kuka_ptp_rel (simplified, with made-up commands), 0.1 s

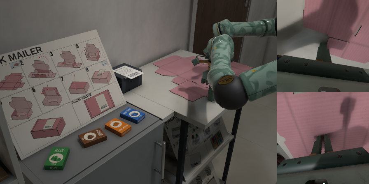R joints 76 7 -74 72 101 -115 9, 535 -15 15, 0 0 -100, 100 -1 0, 10. L joints 64 39 -66 109 105 -124 101, 456 181 12, 2 4 -100, -8 -100 -4, 0. Torso joints 279. Base. Camera 72 1045 542, 58 -65 -49, -75 -66 -1

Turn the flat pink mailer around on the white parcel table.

R: PTP_REL {A1 0.41, A2 0.03, A3 0.02, A4 0.18, A5 0.61, A6 -0.45, A7 0.39}
L: PTP_REL {A1 -0.28, A2 0.11, A3 0.24, A4 1.00, A5 0.77, A6 -0.82, A7 2.56}
